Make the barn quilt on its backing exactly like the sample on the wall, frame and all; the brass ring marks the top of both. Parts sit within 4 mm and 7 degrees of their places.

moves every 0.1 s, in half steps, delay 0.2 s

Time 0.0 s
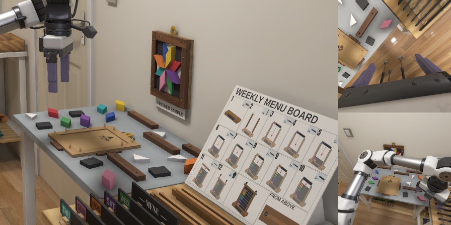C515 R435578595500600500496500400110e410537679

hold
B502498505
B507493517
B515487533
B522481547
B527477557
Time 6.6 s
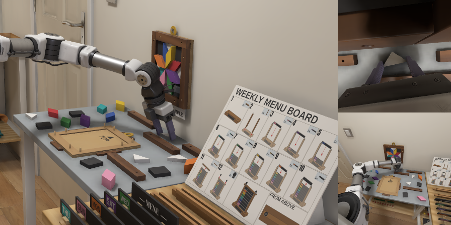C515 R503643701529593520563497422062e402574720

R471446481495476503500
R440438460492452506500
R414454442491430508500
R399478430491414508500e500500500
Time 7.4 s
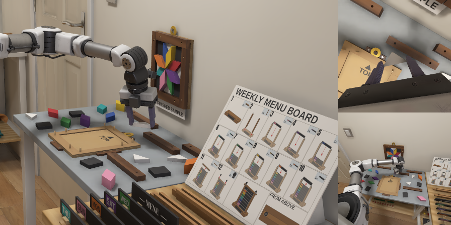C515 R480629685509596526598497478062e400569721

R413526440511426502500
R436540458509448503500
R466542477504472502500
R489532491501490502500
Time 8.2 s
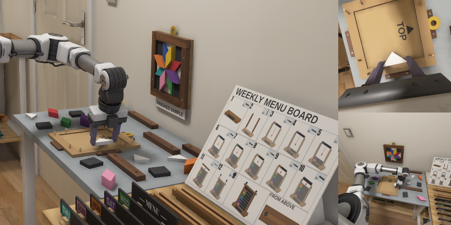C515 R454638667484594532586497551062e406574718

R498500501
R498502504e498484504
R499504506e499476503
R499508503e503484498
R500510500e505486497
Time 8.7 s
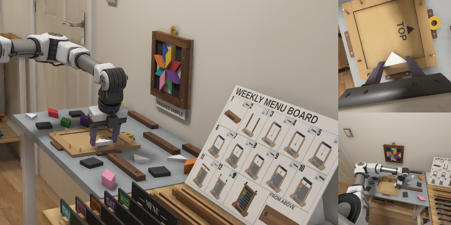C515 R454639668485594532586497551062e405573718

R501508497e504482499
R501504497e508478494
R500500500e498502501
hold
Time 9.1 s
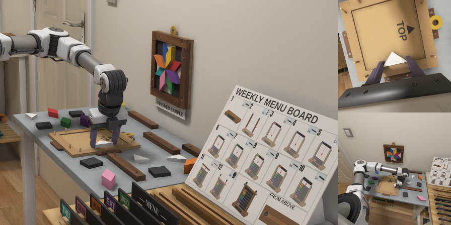C515 R454640668485594532586497551062e406569718

hold
R500500500
hold
hold
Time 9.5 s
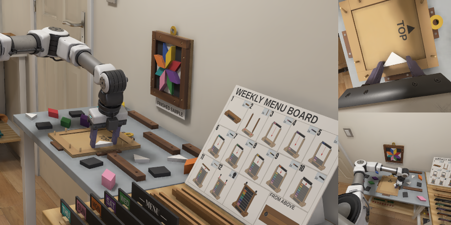C515 R454640668485594531586497551062e406569718

R500500500500500500510
R502500499500500500506
hold
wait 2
R500488500e501476502
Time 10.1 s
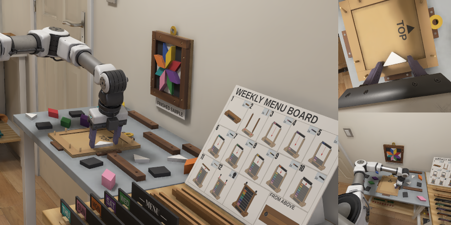C515 R454640668485594531586497551072e406569717

R499472498500502500500e503450498
R497456481492518503500e502450496
R495448463486540507494e501468497
R492460445478560510500e500492500
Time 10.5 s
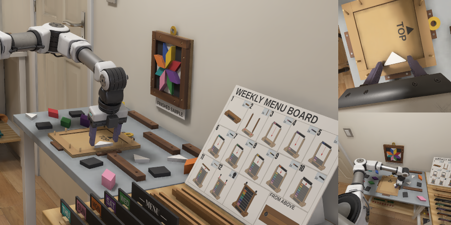C515 R454637668485594532586497551068e407564717

R492480433473574510500
R491494429472580509500
R490500427474582505500
R491504429475580502500
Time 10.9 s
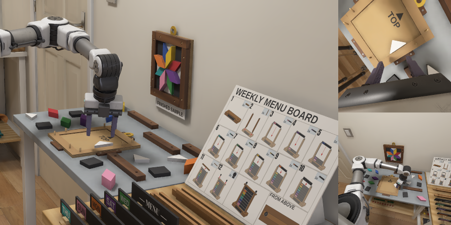C515 R453629658489597524598506518062e407561717

R493508431478578500500
R492516441482568498500
R494522454486554497500e507532496
R497522471491536497500
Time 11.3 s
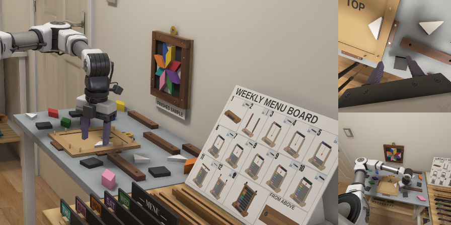C515 R451630641497600508587506450062e410565715

R499520484494518499500
R498512494
hold
R500502500500500500500
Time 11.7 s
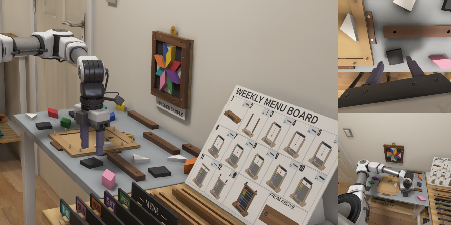C515 R450635634500600501568501427062e411570714

hold
R500502500
R501520502
R501538502
R501538502
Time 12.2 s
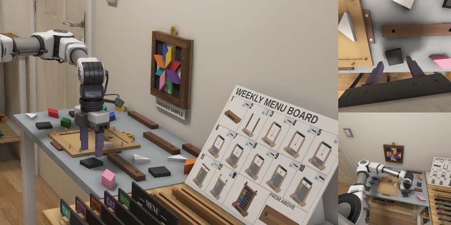C515 R450635633500600501568500427062e411571714

R500526500
R500512500
R500504500
hold
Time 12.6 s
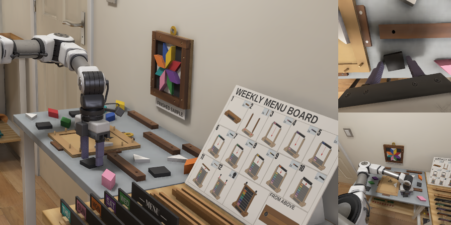C515 R450643634500600501568501427062e411574714

R500500500500500500480
hold
hold
hold
hold
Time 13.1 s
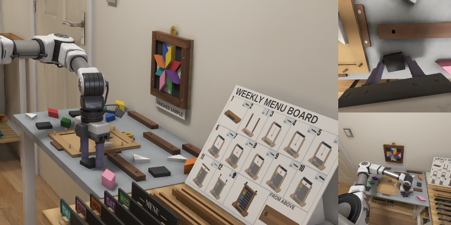C515 R450643634500600501568500427058e411574714

hold
R500498500500500500493
R500488500
R498474501
R494454516500504500500
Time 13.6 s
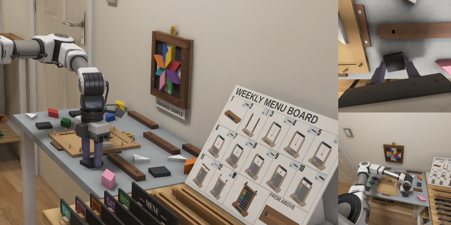C515 R450643634500600501568500427048e411574714

R487438538500508500500
R475448567500512500500
R467470591500516500500
R464492601500520500500
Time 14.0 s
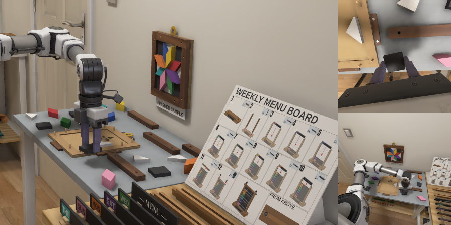C515 R448632639501600501565500424048e407568717

R463508596501520502500
R474528573501514502500
R484542544500508500500
R494540521
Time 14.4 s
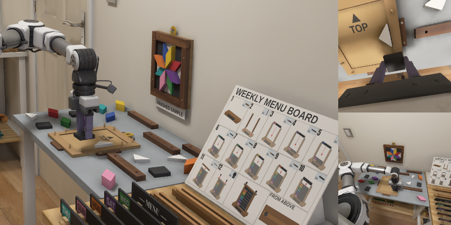C515 R440631660501600501554500416048e384565728

R497528507
R500514500
hold
hold
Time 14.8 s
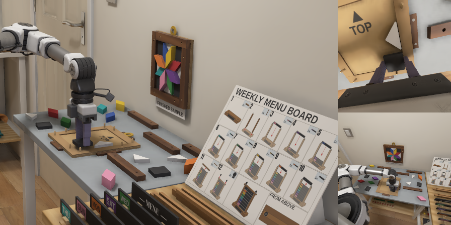C515 R438638664501600500552500414048e378568730

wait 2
R502502499
R502506499
R499510498
R499508498
R499506496
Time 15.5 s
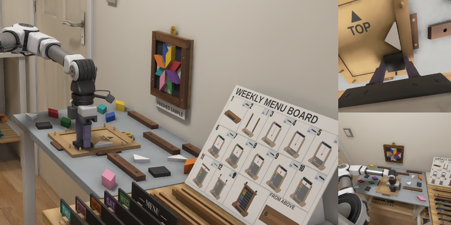C515 R439640664501600500552500415048e378569729

R501504497
R500504500
R500504500
hold
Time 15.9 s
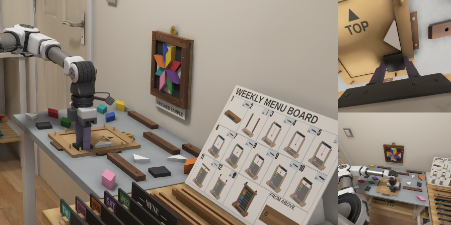C515 R439641663501600501552500414048e379570729

hold
R500502500500500500510
R500502500500500500506
hold
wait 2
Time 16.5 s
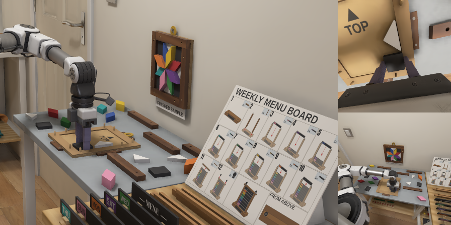C515 R439641663500600501552500414048e379570729

hold
R500492500
R500478500
R512460492
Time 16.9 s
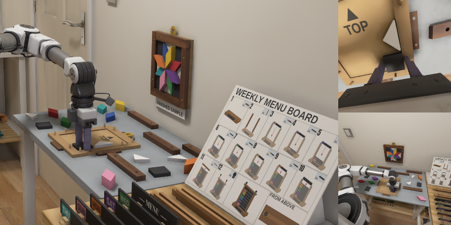C515 R439641663500600500552500414054e379570729

R538446475500502500500
R566450454500504500508
R589472439500506500500
R602490430500506500500
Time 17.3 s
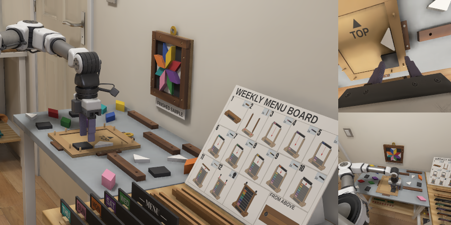C515 R444632660501600501551500414054e383566728

R604498429500506500500
R604500429500506500500
R606500428499506498500
R606502428501508497500
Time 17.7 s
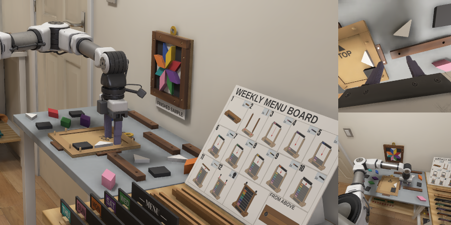C515 R466630645500600501547501412062e408564717

R604504429501508497500e581516415
R596510434499506498500
R580520447499504498500
R558526461
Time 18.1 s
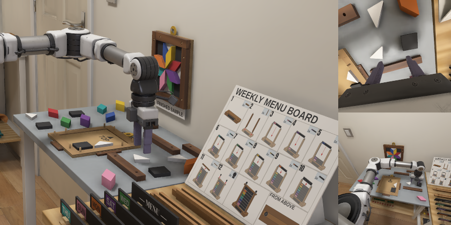C515 R489630629500600501542501409062e428566699

R533526481501502497500
R513520494
R504510499
hold
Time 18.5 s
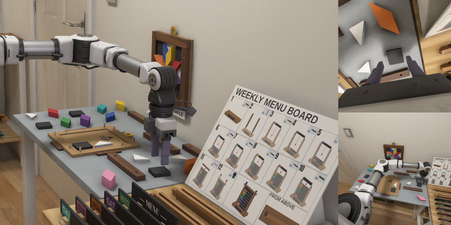C515 R499634622500600501541500409062e436569686

hold
R500522500
R500540500
R502538499
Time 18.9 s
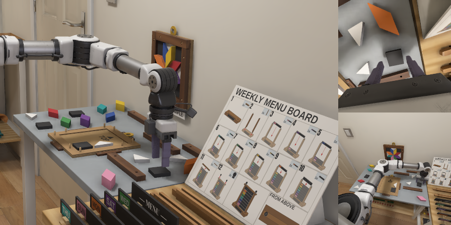C515 R500636622501600501540500409062e436570686

R500524500500500500479
R500512500
R500504500
hold
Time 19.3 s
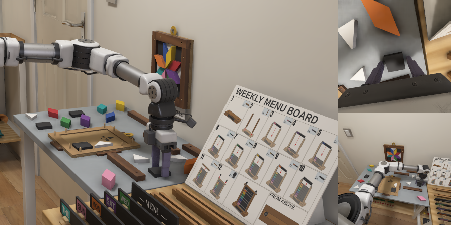C515 R500643622501600501540500409062e436573685

hold
hold
R500498500
R500484500
R498468504500498500500
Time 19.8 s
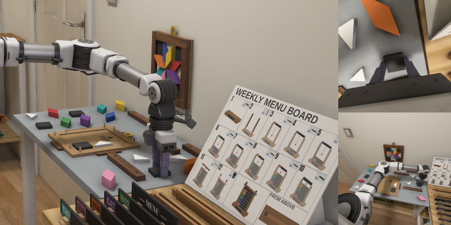C515 R500643622501600501540500409048e436573685

R487448523500480500500
R470438549500460500500
R454450576498438501500
R443474595499420503500
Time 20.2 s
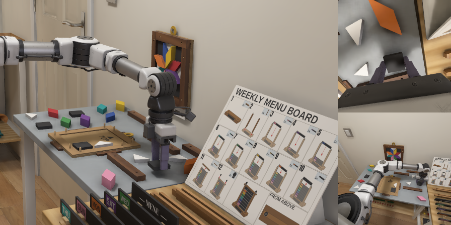C515 R498637624501600501546500411048e435570688

R437490604499412503500
R434498606501410502500
R434500606501410502500e412504577
R435500605501412502500e408502568
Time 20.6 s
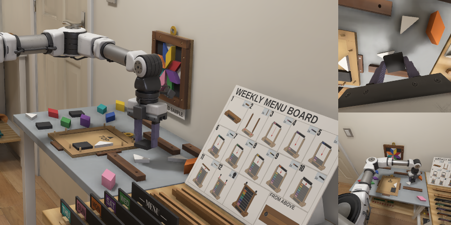C515 R489630640501600501581500442048e422565705

R437504604500412500500e405498560
R439510600500416500500e405504553
R450520581500430500500
R462530559501448502500
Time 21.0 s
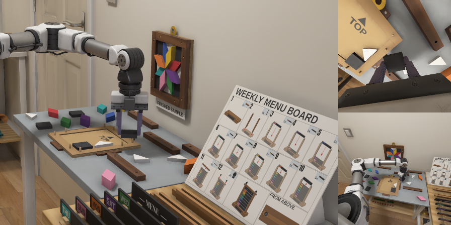C515 R472630666500600501599500514048e401565720

R480532532501472502500
R495526511
R498516501
R500504500
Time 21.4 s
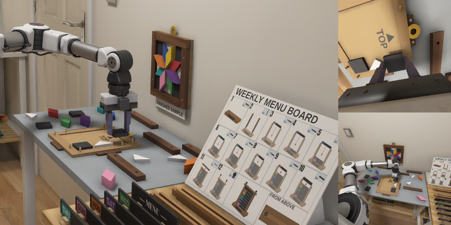C515 R464634679500600501586500551048e388568726

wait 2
R500500500
hold
R498502501
R498506501
R500510500
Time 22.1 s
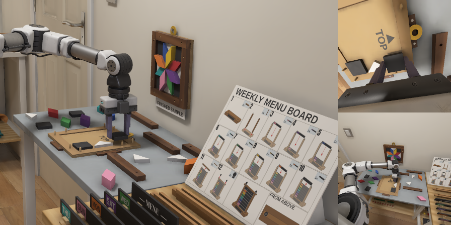C515 R464637679500600501586500551048e388569726

R500512500
R500512500
R500512500
R502508499
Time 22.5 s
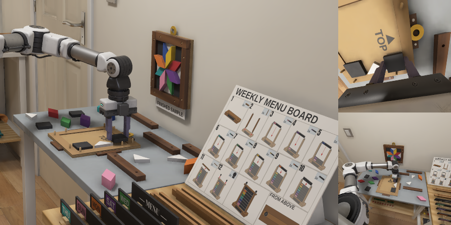C515 R464639679500600501586500551048e388570726

R504506499
R503504501
R502504499
R500504500
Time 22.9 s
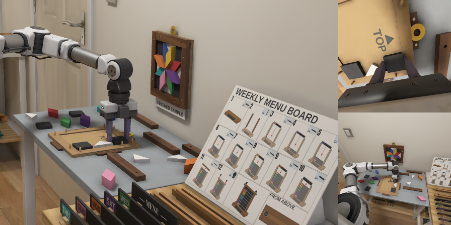C515 R464641679499600501586500551048e389570726

R500502500
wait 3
R499502503
R498502504
hold
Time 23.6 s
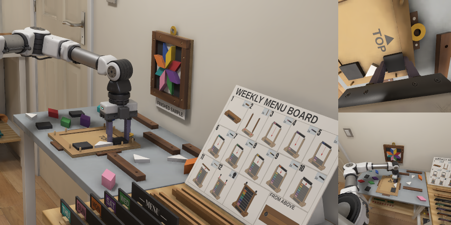C515 R464642679500600501586500551048e389571726

hold
hold
R500502500500500500510
R500502500500500500506
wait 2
